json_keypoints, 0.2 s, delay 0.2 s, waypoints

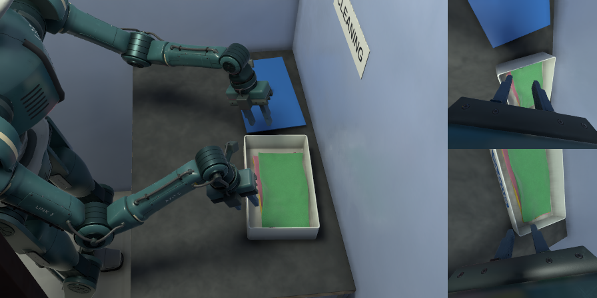R 588 -131 127, 39 10 -92, 92 4 39, 35. L 624 133 130, 36 -18 -92, 87 -31 40, 41. Base. Camera 549 -780 1206, -2 60 -80, 100 3 0
{"right": {"points": [541.4, -142.1, 237.4, 562.6, -131.6, 116.6, 613.0, -129.6, 138.1]}, "left": {"points": [581.1, 154.2, 240.4, 650.4, 123.3, 142.4, 597.3, 142.3, 118.2]}, "base": [0.0, 0.0, 0.000]}

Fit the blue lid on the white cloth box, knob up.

{"right": {"points": [510.3, -151.9, 233.8, 532.1, -141.5, 112.4, 587.3, -139.2, 137.8]}, "left": {"points": [581.6, 199.0, 239.7, 652.1, 156.8, 145.5, 603.0, 196.9, 116.6]}, "base": [0.0, -0.1, 0.000]}
